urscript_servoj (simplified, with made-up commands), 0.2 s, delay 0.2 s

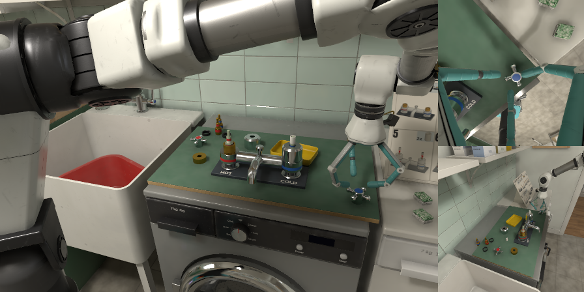R joints 65 129 -103 91 -72 56 -24, 66 -722 891, 0 -1 -100, -93 37 0, 46, tips 0 -29 167, 26 15 167, -26 14 168. Torso joints 394. Base. Camera -461 -253 1383, 85 -21 -48, -27 -96 -6
servoj([1.1300, 2.2465, -1.8018, 1.5847, -1.2518, 0.9833, -0.4107])
rq_move(188)
set_thumb([0.000, -0.029, 0.167])
set_index([0.026, 0.015, 0.167])
set_middle([-0.026, 0.014, 0.168])
set_torso([0.394])
set_base([0.000, 0.000, 0.0000])

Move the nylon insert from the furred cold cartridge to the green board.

servoj([1.0265, 2.2704, -1.5583, 1.7268, -1.2600, 1.1010, -0.2203])
set_middle([-0.026, 0.014, 0.167])
set_torso([0.395])
set_base([0.000, 0.000, 0.0001])
